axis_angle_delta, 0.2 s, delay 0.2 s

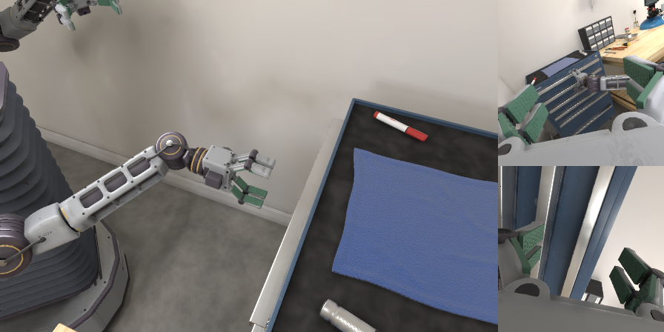R 725 -423 66, 74 -67 -11, 8 -7 99, 102. L 467 57 296, 28 -96 -8, -96 -28 -6, 112. Camera 483 -885 684, 27 63 -73, 93 -38 2

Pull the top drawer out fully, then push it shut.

right position: -3.4 3.6 0.0; rotation: -0.50 -0.66 -0.56 0.3; gripper: 11.2
left position: 0.0 0.0 0.0
